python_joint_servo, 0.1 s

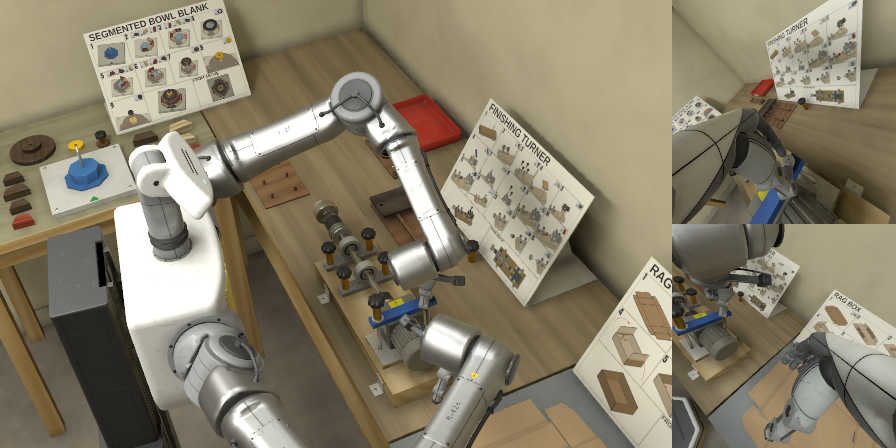R joints 55 90 -45 119 -80 62 -159, 477 -264 247, -22 12 -97, 89 43 -14, 89, tips 10 -2 134, 25 104 136, 6 104 135, -12 104 131. L joints 110 24 -102 95 -87 98 -25, 515 17 169, 2 4 -100, -37 -93 -5, 6, tips 17 -35 123, 18 -66 124, 7 -47 73, -11 -45 64. Torso joints 711. Base. Camera 127 -1173 1492, 14 73 -66, 96 -26 -9
right.servo_j([0.960, 1.579, -0.789, 2.070, -1.390, 1.078, -2.768])
right.gripper.move(0.089)
right.move_thumb(0.010, -0.002, 0.134)
right.move_index(0.025, 0.104, 0.136)
right.move_middle(0.006, 0.104, 0.135)
right.move_ring(-0.012, 0.104, 0.131)
left.servo_j([1.920, 0.416, -1.778, 1.657, -1.512, 1.711, -0.434])
left.gripper.move(0.006)
left.move_thumb(0.017, -0.035, 0.123)
left.move_index(0.018, -0.066, 0.124)
left.move_middle(0.007, -0.047, 0.073)
left.move_ring(-0.011, -0.045, 0.064)
torso.move(0.711)
base.move(0.000, 0.000, 0.000)

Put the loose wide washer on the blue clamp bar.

right.move_middle(0.006, 0.105, 0.135)
right.move_ring(-0.012, 0.105, 0.131)
left.servo_j([1.919, 0.416, -1.778, 1.658, -1.512, 1.711, -0.433])
left.gripper.move(0.000)
left.move_thumb(0.017, -0.039, 0.122)
left.move_index(0.019, -0.061, 0.122)
left.move_middle(0.007, -0.048, 0.073)
